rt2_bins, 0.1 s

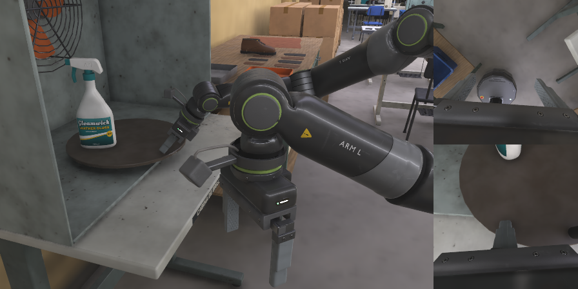R 536 -664 16, 50 -36 -78, -59 -81 0, 0. L 609 -63 131, 0 0 -100, 0 -100 0, 110. Camera 830 269 465, -41 -81 -41, -89 45 0

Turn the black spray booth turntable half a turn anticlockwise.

0 114 117 128 128 128 131 255 128 128 128 128 128 128 0
